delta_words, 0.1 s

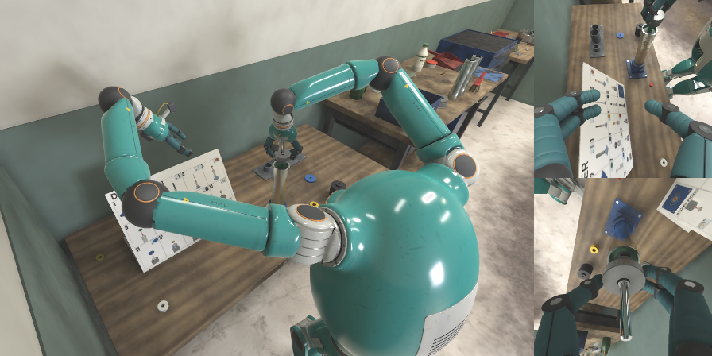R 83 584 797, 9 96 27, -95 0 32, 49, tips 0 -33 145, 12 33 147, -12 33 146. L -222 512 718, 55 77 34, 53 -1 -85, 57, tips 0 37 136, 12 -37 137, -12 -37 137. Base. Camera 921, 3 66 75, 100 -5 0

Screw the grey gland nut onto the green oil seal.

R right 1 down 18 near 2 tipaway 0 close 15t500526492i500478494m500481495 L up 1 near 1 tipaway 0 close 1t500500500i500500500m500500500 B500500500
